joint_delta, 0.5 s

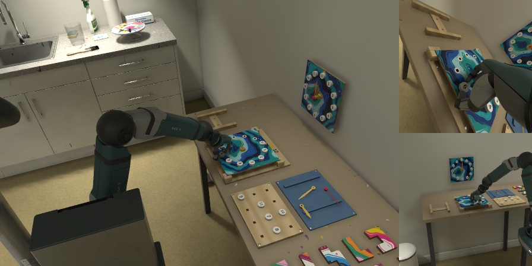R joints 63 12 115 15 -1, 314 -480 22, 0 0 -100, 47 -88 0, 16, tips 17 25 106, 17 69 108, 6 43 73. Torso joints 423. Base. Camera -574 -182 872, 77 -18 -61, -29 -95 -9

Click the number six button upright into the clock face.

R499489493518501499t500500500i500500500m500500501
